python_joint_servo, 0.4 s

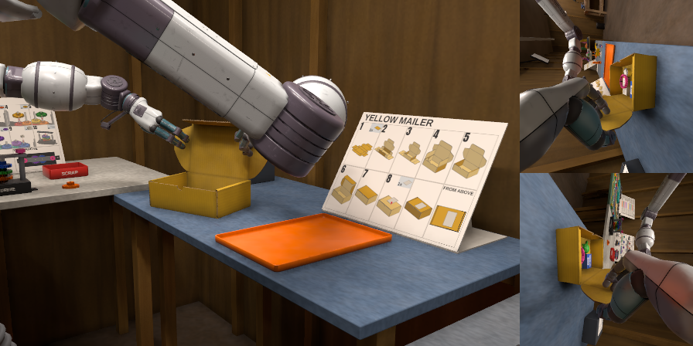R joints 50 44 -38 92 106 -58 -125, 740 -158 164, 66 44 -61, -53 85 5, 41, tips 21 27 153, 30 88 155, 6 89 155. L joints 68 53 -68 94 123 -41 -130, 737 141 167, 67 -43 -61, 51 86 -5, 40, tips 21 -27 153, 30 -88 154, 6 -88 154. Torso joints 530. Base. Camera -427 -907 362, 83 53 -19, 54 -84 0
right.servo_j([0.873, 0.770, -0.664, 1.603, 1.846, -1.008, -2.175])
right.gripper.move(0.041)
right.move_thumb(0.021, 0.027, 0.153)
right.move_index(0.030, 0.088, 0.155)
right.move_middle(0.006, 0.089, 0.155)
left.servo_j([1.185, 0.920, -1.179, 1.638, 2.149, -0.711, -2.268])
left.gripper.move(0.040)
left.move_thumb(0.021, -0.027, 0.153)
left.move_index(0.030, -0.088, 0.154)
left.move_middle(0.006, -0.088, 0.154)
torso.move(0.530)
base.move(0.000, 0.000, 0.000)

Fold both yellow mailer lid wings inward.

right.servo_j([0.823, 0.841, -0.720, 1.794, 1.562, -0.724, -1.781])
right.gripper.move(0.040)
right.move_thumb(0.021, 0.028, 0.153)
right.move_middle(0.006, 0.088, 0.154)
left.servo_j([1.331, 0.989, -1.436, 1.826, 1.724, -0.336, -1.673])
left.move_index(0.030, -0.089, 0.154)
left.move_middle(0.006, -0.089, 0.154)
